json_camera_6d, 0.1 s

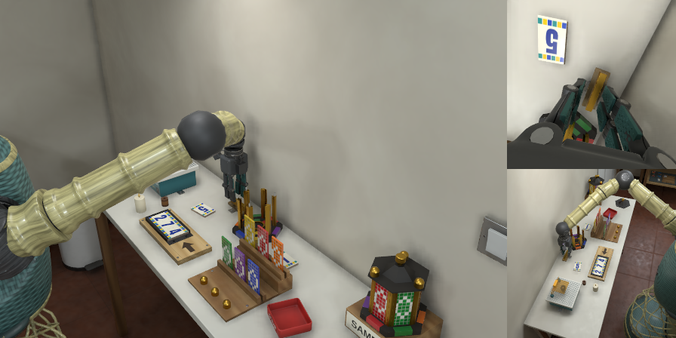R -62 82 1806, 2 88 47, 78 -31 54, 32. Base. Camera 1789, -2 -88 -47
{"arm": {"position": [-0.062, 0.082, 1.806], "rotation": [-0.624, -0.350, 0.699, 0.781, -0.308, 0.543], "gripper": 0.032}, "base": [0.000, 0.000, 0.000]}

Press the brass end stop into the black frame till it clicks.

{"arm": {"position": [-0.056, 0.077, 1.812], "rotation": [-0.582, -0.368, 0.725, 0.813, -0.296, 0.502], "gripper": 0.032}, "base": [0.000, 0.000, 0.000]}
